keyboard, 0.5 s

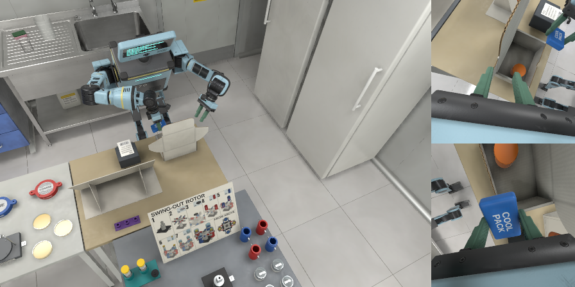R -280 1306 1171, 12 99 -3, 36 -8 -93, 54. L -38 1215 1158, -46 79 -41, -62 4 78, 37. Base. Camera 1483, 4 78 62, 100 -5 0

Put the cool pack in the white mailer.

R> d56 f39 s32 k2 q2 j16 x11 L> d58 f64 w3 i7 e13 l7
